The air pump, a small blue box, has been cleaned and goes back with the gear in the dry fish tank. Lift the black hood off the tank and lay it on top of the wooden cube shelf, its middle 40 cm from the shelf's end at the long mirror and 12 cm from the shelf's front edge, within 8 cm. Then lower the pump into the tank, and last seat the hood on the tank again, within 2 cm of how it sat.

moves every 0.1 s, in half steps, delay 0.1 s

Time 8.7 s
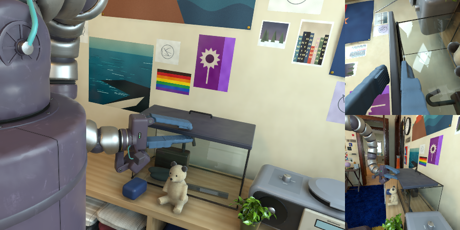C518 R524581452594500535500600500028e430528429

hold
hold
R502502498500500500472
hold
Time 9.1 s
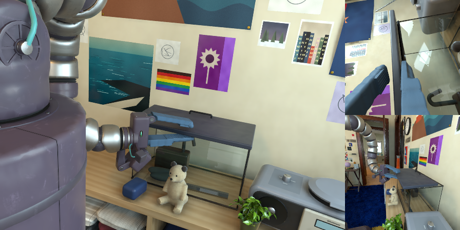C518 R524580452594500535500600500027e430528429

hold
hold
hold
R499502496
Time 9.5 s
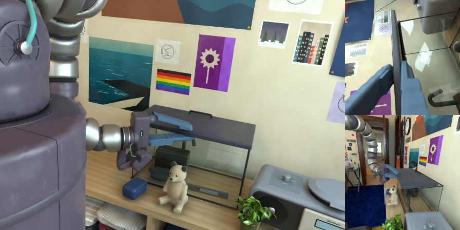C518 R525580452594500535500600500015e430528429

R497498496
R497488496
R499476496
R500470498
